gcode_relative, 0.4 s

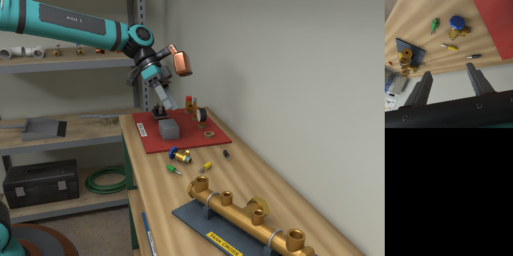R 618 116 172, 43 -45 -78, 29 89 -35, 62. Camera 581 -829 494, 10 92 -39, 99 -11 0

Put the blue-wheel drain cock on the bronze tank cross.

G91 G1 X-15.8 Y9.0 Z-64.6 A5.7 B-10.5 C-12.9 S61.5
